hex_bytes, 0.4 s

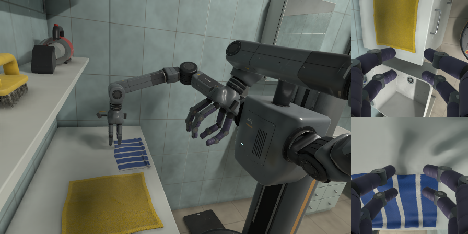R -275 541 1001, -2 100 -1, -31 0 95, 45, tips 22 -32 176, 22 33 176, -22 32 176, -22 -32 176. L 114 279 613, -47 87 -11, 81 48 35, 46, tips 22 32 175, 22 -33 176, -22 -33 176, -22 33 176. Camera 1445, 4 35 94, 99 -11 0

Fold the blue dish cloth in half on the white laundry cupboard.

88B7E993F800800800B22800800800800800800800800800800800800800800800800800800B19800800800800800800800800800800800800
